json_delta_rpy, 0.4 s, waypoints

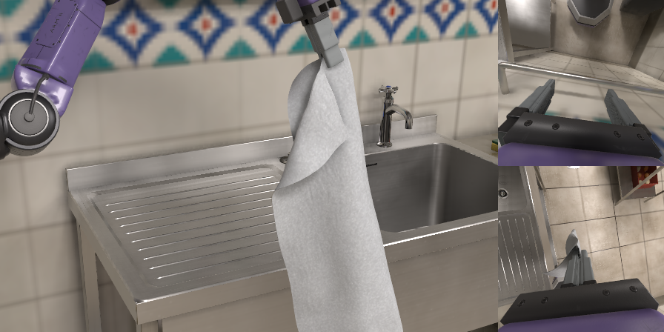R -149 -689 469, -23 -34 -91, -97 0 24, 2. L 552 -6 351, 0 0 -100, 0 100 0, 94. Camera -1068 -110 683, 85 -40 -34, -43 -90 0

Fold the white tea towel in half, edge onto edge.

{"right": {"position": {"x": -0.1, "y": 0.2, "z": 0.2}, "rotation": {"roll": 0.2, "pitch": 0.5, "yaw": 0.0}, "grip": 0.04}, "left": {"position": {"x": -0.2, "y": 0.0, "z": -0.1}}}
